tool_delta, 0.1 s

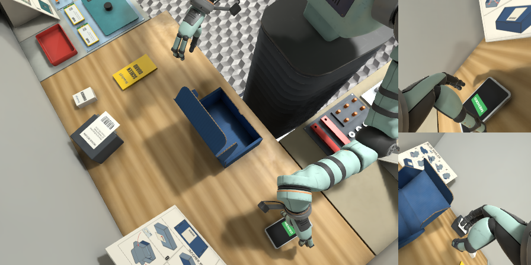R -65 590 438, -20 95 -23, -62 -30 -73, 30, tips 12 18 105, 18 61 105, 4 61 105. L 233 791 -31, 1 100 -2, -49 2 87, 81, tips 13 8 104, 17 -86 105, 3 -86 105. Base. Camera 841, -5 95 32, 100 5 0

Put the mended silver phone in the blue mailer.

R500500500500500500501t500500500m500500500 L500500505t500500500i500500500m500500500 B500500500
